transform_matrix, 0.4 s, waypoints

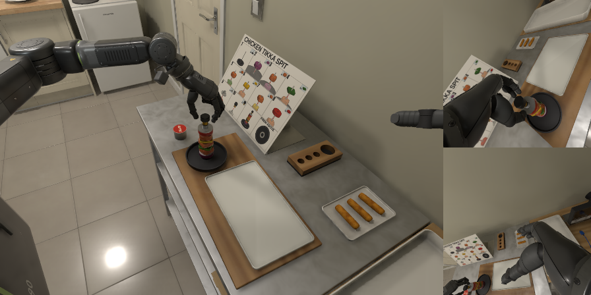R 504 -257 504, 28 77 -57, 81 -51 -29, 96, tips 15 -12 123, 21 106 124, 4 106 125, -13 107 122, -28 104 102. L 547 247 195, 0 1 -100, -70 71 0, 39, tips 15 -20 124, 24 -74 126, 6 -73 125, -10 -40 61, -22 -40 55. Camera 189 -271 675, 45 55 -70, 78 -62 2
right matrix: 0.515 0.809 0.283 0.504 0.383 -0.512 0.769 -0.257 0.767 -0.288 -0.574 0.504; gripper: 0.096; thumb: 0.015 -0.012 0.123; index: 0.021 0.106 0.124; middle: 0.004 0.106 0.125; ring: -0.013 0.107 0.122; little: -0.028 0.104 0.102
left matrix: -0.713 -0.701 0.000 0.547 -0.701 0.713 0.006 0.247 -0.004 0.004 -1.000 0.195; gripper: 0.039; thumb: 0.015 -0.020 0.124; index: 0.024 -0.074 0.126; middle: 0.006 -0.073 0.125; ring: -0.010 -0.040 0.061; little: -0.022 -0.040 0.055

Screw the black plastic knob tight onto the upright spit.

right matrix: 0.514 0.809 0.283 0.505 0.383 -0.512 0.769 -0.258 0.767 -0.287 -0.574 0.504
left matrix: -0.097 -0.995 0.000 0.547 -0.995 0.097 0.001 0.246 -0.001 0.000 -1.000 0.194; ring: -0.010 -0.040 0.064; little: -0.021 -0.039 0.059
